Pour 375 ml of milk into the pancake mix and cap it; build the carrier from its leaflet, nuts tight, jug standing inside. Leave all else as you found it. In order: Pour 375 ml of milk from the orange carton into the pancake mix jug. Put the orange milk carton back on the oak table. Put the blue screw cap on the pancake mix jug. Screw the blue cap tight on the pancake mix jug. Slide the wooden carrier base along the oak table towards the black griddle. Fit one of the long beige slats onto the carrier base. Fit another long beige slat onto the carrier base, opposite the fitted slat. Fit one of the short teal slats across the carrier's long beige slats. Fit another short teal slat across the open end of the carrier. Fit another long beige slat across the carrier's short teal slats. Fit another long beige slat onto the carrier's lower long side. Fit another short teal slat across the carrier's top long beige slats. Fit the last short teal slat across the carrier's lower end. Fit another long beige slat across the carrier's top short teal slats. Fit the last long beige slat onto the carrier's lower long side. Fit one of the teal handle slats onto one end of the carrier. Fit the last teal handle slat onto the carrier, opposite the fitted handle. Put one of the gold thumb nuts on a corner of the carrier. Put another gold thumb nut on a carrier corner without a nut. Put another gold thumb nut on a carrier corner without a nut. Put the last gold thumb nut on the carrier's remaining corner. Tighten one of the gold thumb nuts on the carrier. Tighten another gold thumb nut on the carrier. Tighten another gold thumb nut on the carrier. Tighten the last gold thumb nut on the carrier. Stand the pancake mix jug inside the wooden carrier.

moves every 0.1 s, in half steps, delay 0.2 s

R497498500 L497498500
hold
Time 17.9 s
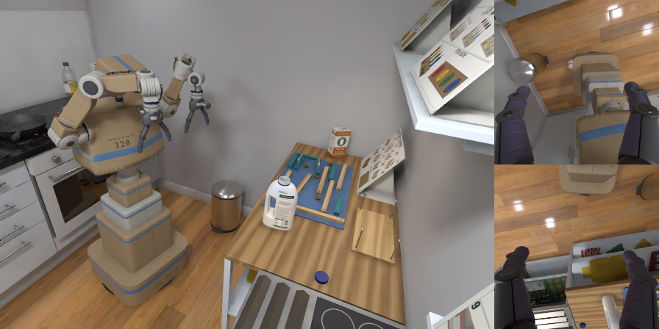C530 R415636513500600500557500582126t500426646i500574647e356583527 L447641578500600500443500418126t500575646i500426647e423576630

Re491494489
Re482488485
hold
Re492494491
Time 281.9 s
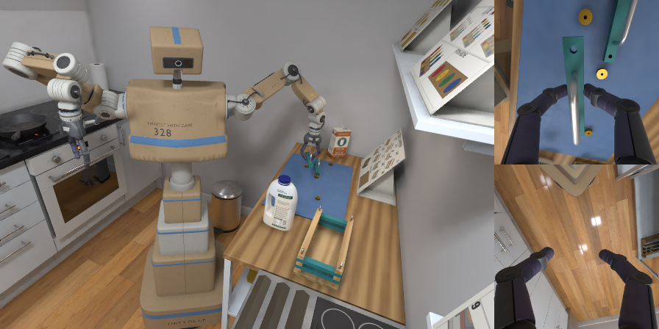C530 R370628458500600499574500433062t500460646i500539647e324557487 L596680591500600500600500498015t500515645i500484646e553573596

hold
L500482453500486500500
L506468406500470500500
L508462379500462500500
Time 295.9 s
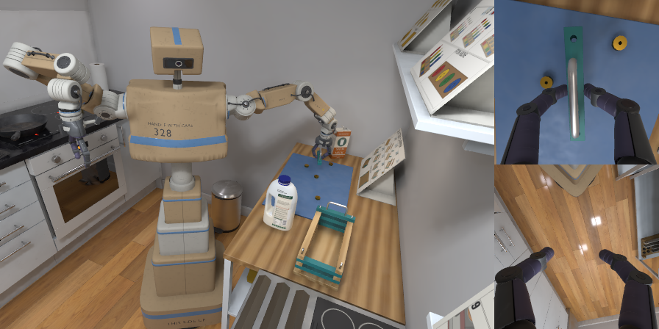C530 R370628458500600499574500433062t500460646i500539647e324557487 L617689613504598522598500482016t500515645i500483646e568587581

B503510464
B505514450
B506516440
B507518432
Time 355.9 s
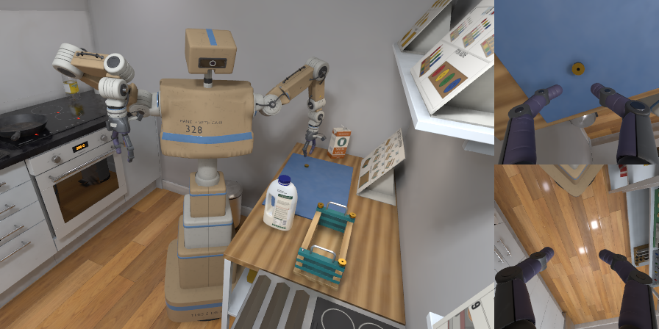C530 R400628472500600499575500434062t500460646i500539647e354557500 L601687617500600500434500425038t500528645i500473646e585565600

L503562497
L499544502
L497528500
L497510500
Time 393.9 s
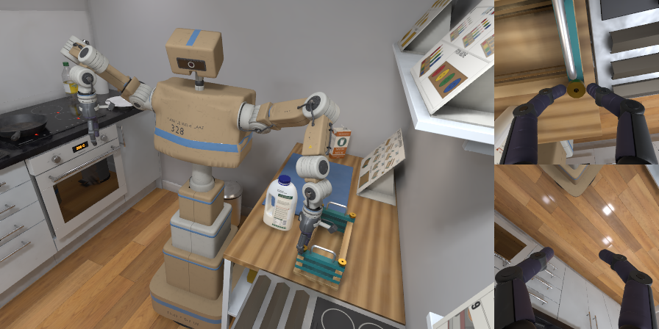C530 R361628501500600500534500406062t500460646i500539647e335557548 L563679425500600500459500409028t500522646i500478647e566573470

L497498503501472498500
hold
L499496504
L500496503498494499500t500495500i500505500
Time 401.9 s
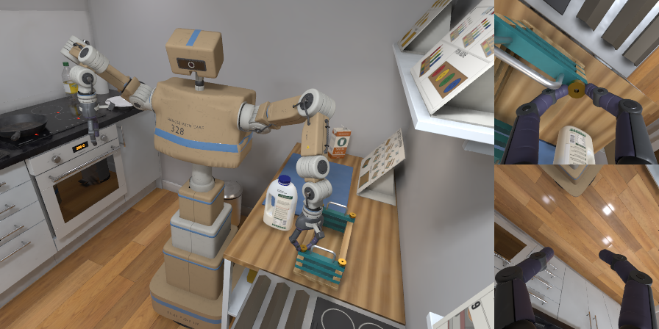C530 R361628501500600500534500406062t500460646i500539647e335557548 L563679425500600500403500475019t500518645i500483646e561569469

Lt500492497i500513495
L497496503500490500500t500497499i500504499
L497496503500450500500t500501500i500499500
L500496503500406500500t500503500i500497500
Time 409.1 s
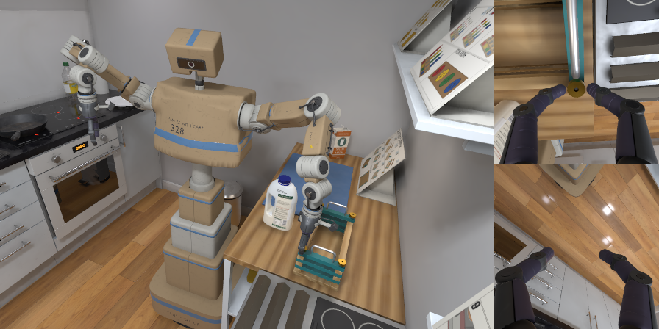C530 R361628501500600500534500406062t500460646i500539647e335557548 L563679425500600500468500405028t500522646i500478647e567574471

L499496504500486500500
hold
hold
L499496502500460500500t500495500i500506500
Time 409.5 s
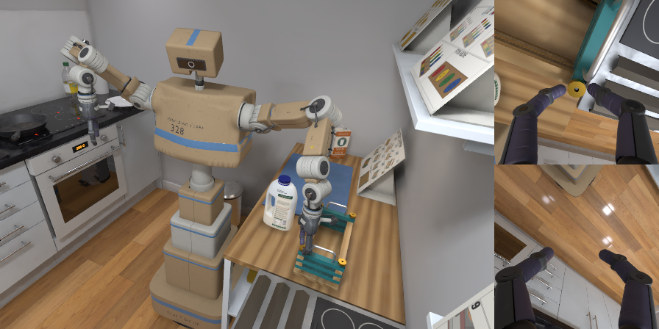C530 R361628501500600500534500406062t500460646i500539647e335557548 L563679425500600500502500400029t500523646i500478647e569576471

L499496502500424500500
L500498503500440500500t500495500
L500498503500484500500t500499500i500501500
L500496503500544500500t500495498i500508497
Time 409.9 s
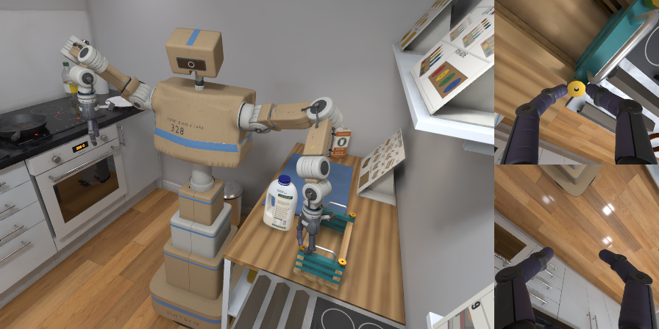C530 R361628501500600500534500406062t500460646i500539647e335557548 L563679425500600500533500406022t500519646i500481647e570577471

L500496503498592499500t500491496i500514494
L499496502498616499500t500488495i500519492
L499496502500618500500
L499496502500618500500t500489496
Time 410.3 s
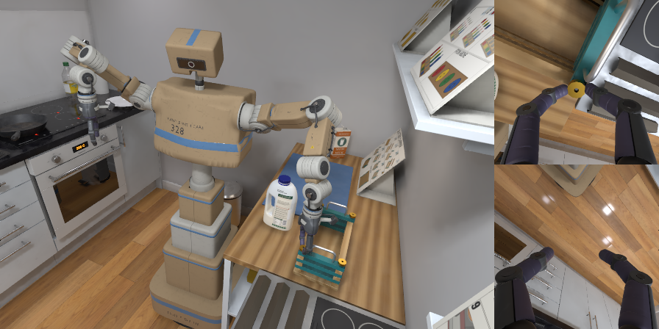C530 R361628501500600500534500406062t500460646i500539647e335557548 L563679425500600500495500400019t500518646i500482646e569576471

L500496503500618500500
L500494503500620500500
L500496503499610502500
L499496502499572502500
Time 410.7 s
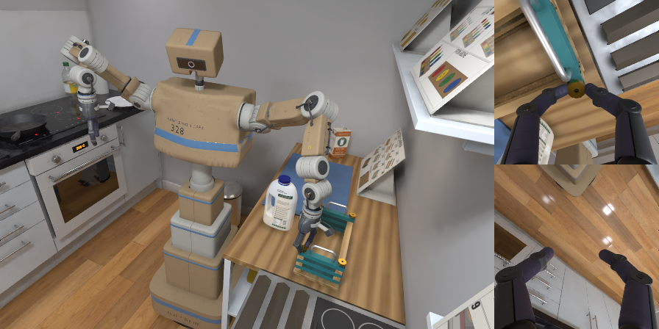C530 R361628501500600500534500406062t500460646i500539647e335557548 L563679425500600500422501437019t500518646i500483646e564572469

L499494502500528500500
hold
hold
Lt500491497i500513495
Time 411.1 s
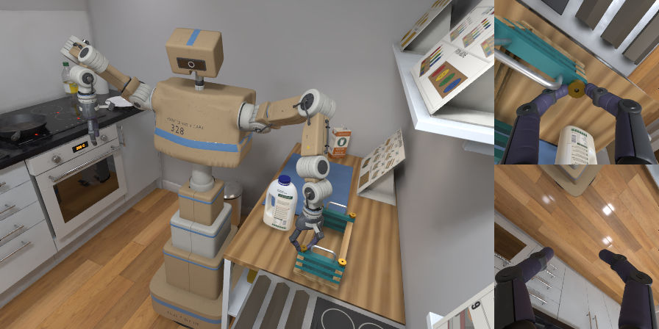C530 R361628501500600500534500406062t500460646i500539647e335557548 L563679425500600500403500476019t500518646i500483646e561570468

L499496504497490500500t500497499i500505499
L499496504497454500500t500501500i500499500
L499496502500414500500t500503500i500497500
L499496502500392500500t500503500i500497500
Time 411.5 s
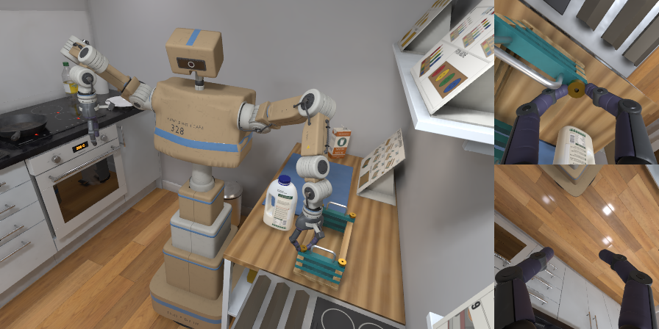C530 R361628501500600500534500406062t500460646i500539647e335557548 L563679425500600499405500470020t500518646i500482647e562570469

L499496504500386500500
L499496504500388500500
L500498503500386500500
L499498502500386500500t500501500i500499500
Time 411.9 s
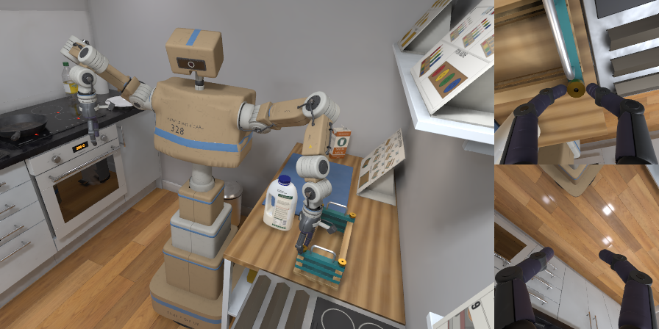C530 R361628501500600500534500406062t500460646i500539647e335557548 L563679425500600499451500413026t500522646i500479647e566572470

L497498503500396500500
L499496504500432500500
L500496503500472500500
hold
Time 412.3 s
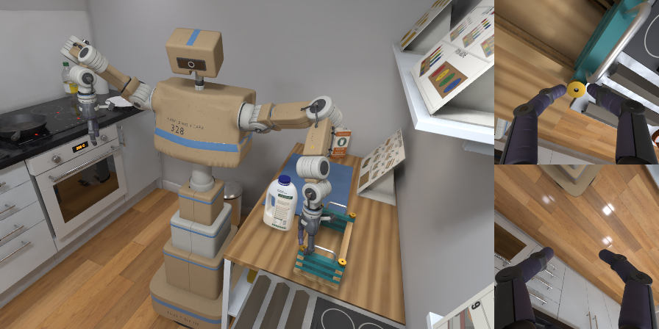C530 R361628501500600500534500406062t500460646i500539647e334557548 L563679425500600500524500403028t500522646i500478647e569576471

hold
L497496503t500495500i500506500
hold
hold
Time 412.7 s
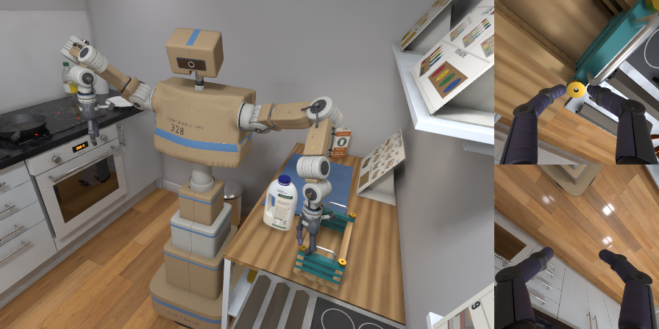C530 R361628501500600500534500406062t500460646i500539647e335557548 L563679425500600500530500404028t500523646i500478647e570577471

L500496503500502500500t500499500i500502499
Lt500487495i500520491
L499498504500506500500t500475487i500537479
L497498503500534500500t500467481i500546468
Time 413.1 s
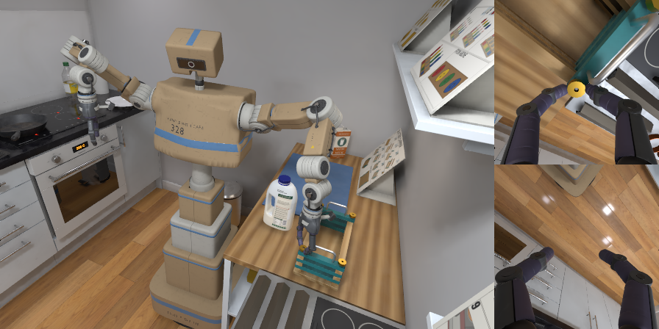C530 R361628501500600500534500406062t500460646i500539647e335557548 L563679425500600500529500404022t500519646i500481647e570576471

L499498502500564500500i500545469
L500496503500578500500
L499496504500580500500
L499496504500580500500e488492495
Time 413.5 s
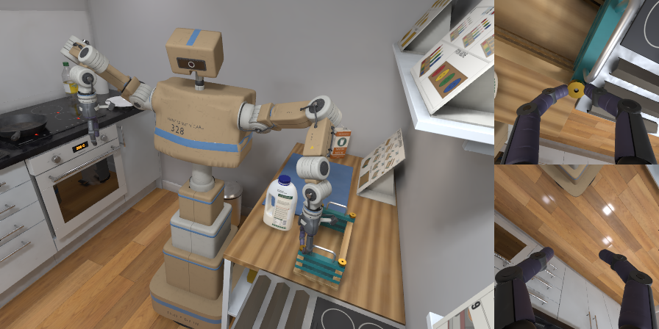C530 R361628501500600500534500406062t500460646i500539647e335557548 L563679425500600500499500400017t500517645i500483646e568576471

L500496503500582500500
L500496503498582499500
L500496503498582499500
L500496503500580500500
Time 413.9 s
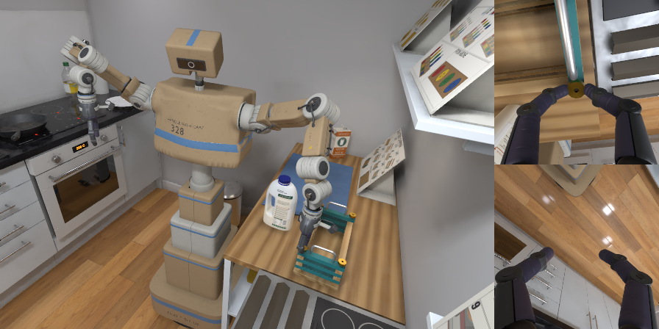C530 R361628501500600500534500406062t500460646i500539647e335557548 L563679425500600501445500417017t500517645i500483646e566573470

L500496503500574500500
L500496503500550500500
hold
hold
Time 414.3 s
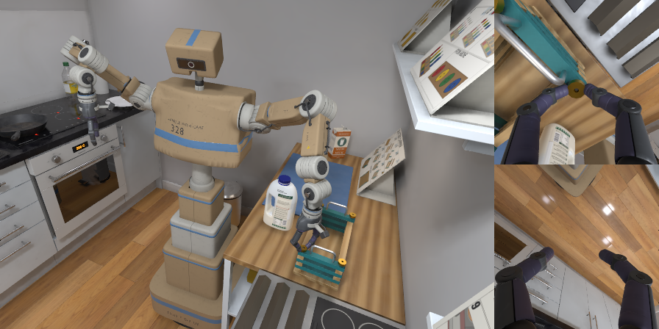C530 R361628501500600500534500406062t500460646i500539647e335557548 L563679425500600500410501457017t500517645i500483646e563571469

hold
Lt500483493i500526488
L500494503499490502500t500499500i500501500
L500494503499454502500t500502500i500498500
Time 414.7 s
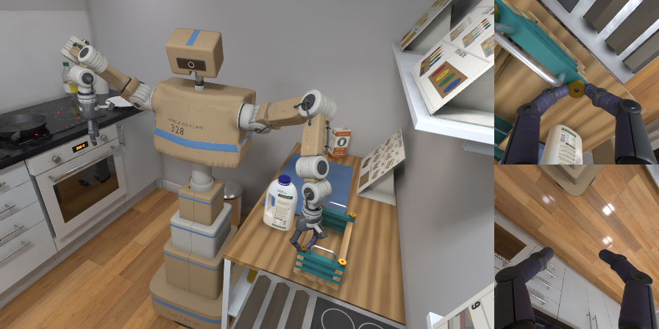C530 R361628501500600500534500406062t500460646i500539647e335557548 L563679425500600500408501461017t500517645i500483646e562570469

L499496502500414500500t500503500i500497500
L499496502500392500500
L499496502500388500500
L499496502500388500500
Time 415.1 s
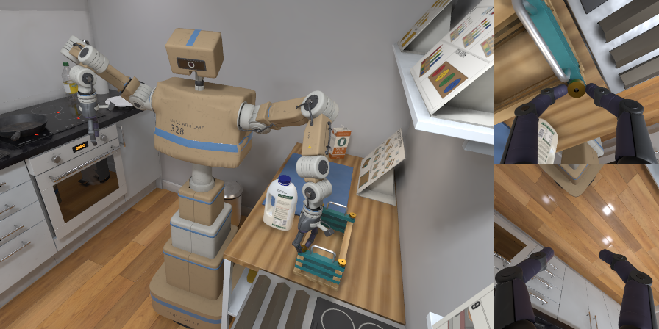C530 R361628501500600500534500406062t500460646i500539647e335557548 L563679425500600500432500427024t500520645i500480646e564572470

L499498504501390498500
L499498504500388500500i500499500
L499496502500394500500
L499496502500434500500
